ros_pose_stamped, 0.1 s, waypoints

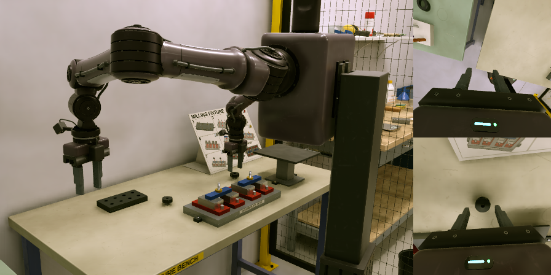R 507 -502 906, 0 0 -100, -20 -98 0, 58. L 462 390 1109, 0 0 -100, 0 -100 0, 48. Base. Camera -318 1093 1500, 51 -83 -25, -85 -53 1
right_pose: {position: {x: 0.5068, y: -0.5018, z: 0.9057}, orientation: {x: -0.995, y: 0.100, z: 0.001, w: 0.002}}
right_gripper: {position: 0.0582}
left_pose: {position: {x: 0.4621, y: 0.3904, z: 1.1085}, orientation: {x: -1.000, y: 0.001, z: 0.000, w: 0.002}}
left_gripper: {position: 0.0479}
base: {forward: 0.0000, left: 0.0000, turn_left: 0.000}

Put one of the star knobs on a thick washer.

right_pose: {position: {x: 0.5079, y: -0.5066, z: 0.9027}, orientation: {x: -0.995, y: 0.102, z: 0.001, w: -0.001}}
left_pose: {position: {x: 0.4617, y: 0.3913, z: 1.1084}, orientation: {x: -1.000, y: 0.004, z: -0.001, w: 0.003}}
base: {forward: 0.0001, left: -0.0004, turn_left: 0.000}
